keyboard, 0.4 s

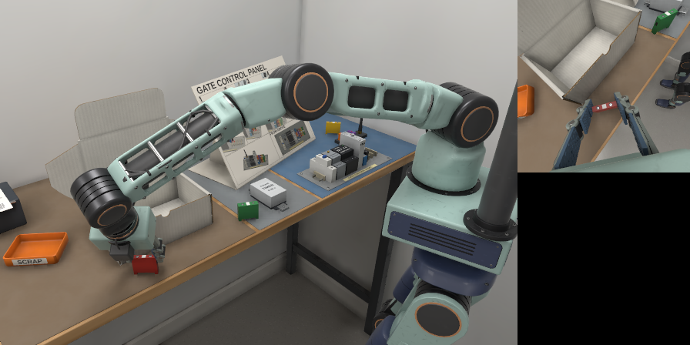R -234 569 676, -2 84 55, 100 1 3, 49. Base. Camera 617, 0 49 87, 100 0 0

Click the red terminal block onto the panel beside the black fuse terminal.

> r2 x10
